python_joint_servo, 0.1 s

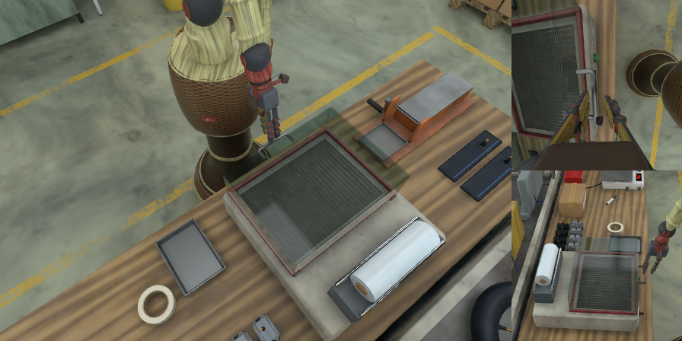R joints -40 -7 39 125 6 11 80, 327 258 217, 16 15 -98, -69 -69 -22, 30. Torso joints 343. Camera 985 345 1084, -50 -11 -86, -15 99 -4
arm.servo_j([-0.701, -0.119, 0.678, 2.174, 0.098, 0.186, 1.389])
arm.gripper.move(0.030)
torso.move(0.343)

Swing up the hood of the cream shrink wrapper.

arm.servo_j([-0.698, -0.107, 0.691, 2.165, 0.110, 0.171, 1.373])
